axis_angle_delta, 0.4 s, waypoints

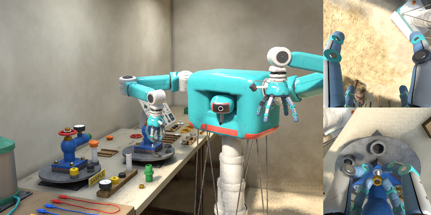R 351 -199 133, -5 -13 -99, 42 -90 9, 25, tips 0 -19 123, 19 0 123, 0 20 123, -19 0 124. L 304 403 328, 0 0 -100, 0 -100 0, 126, tips 0 73 123, 73 0 123, 0 -73 123, -73 0 123. Base. Camera 1462 1021 605, -68 -71 -19, -72 69 -2

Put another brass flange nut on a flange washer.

right position: -0.2 -0.7 -1.6; rotation: 0.24 -0.64 -0.73 0.3; gripper: 2.3; thumb: 0.0 0.1 0.0; index: 0.0 0.0 0.0; middle: 0.0 -0.3 -0.1; ring: 0.2 0.0 -0.1
left position: 0.0 0.0 0.0
base: 0.0 0.0 0.0
